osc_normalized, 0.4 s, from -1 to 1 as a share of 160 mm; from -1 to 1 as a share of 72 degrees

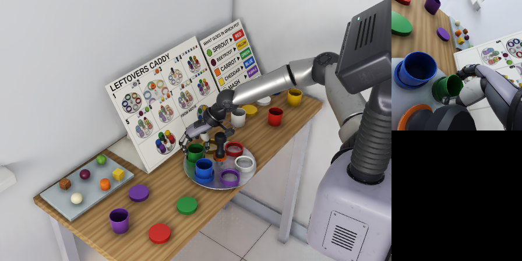R 563 -203 48, 0 0 -100, 82 58 0, 48, tips 12 9 104, 20 70 105, 5 69 105, -9 37 47. Base. Camera -5 694 950, 42 -67 -61, -85 -53 0

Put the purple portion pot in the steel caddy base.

[-0.036, 0.215, 0.206, 0.001, 0.000, 0.020, -0.87, -0.001, -0.082, 0.000, 0.001, 0.074, 0.001, 0.000, 0.073, 0.001, 0.000, -0.007, 0.025, 0.000, 0.000, 0.000]
